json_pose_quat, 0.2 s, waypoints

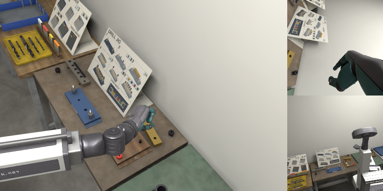R 726 -2 296, 77 -4 -63, 38 83 40, 7, tips 15 29 122, 15 66 123, 6 36 87, -9 31 78, -19 32 70. Base. Camera 361 -523 1093, 36 59 -72, 89 -44 9
{"arm": {"position": [0.726, -0.002, 0.296], "rotation": [0.415, 0.270, 0.862, 0.104], "gripper": 0.007, "thumb": [0.015, 0.029, 0.122], "index": [0.015, 0.066, 0.123], "middle": [0.006, 0.036, 0.087], "ring": [-0.009, 0.031, 0.078], "little": [-0.019, 0.032, 0.070]}, "base": [0.000, 0.000, 0.000]}

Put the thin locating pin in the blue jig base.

{"arm": {"position": [0.725, 0.026, 0.238], "rotation": [0.445, 0.175, 0.876, 0.056], "thumb": [0.015, 0.028, 0.122], "middle": [0.007, 0.036, 0.087], "ring": [-0.009, 0.031, 0.077], "little": [-0.018, 0.033, 0.071]}}
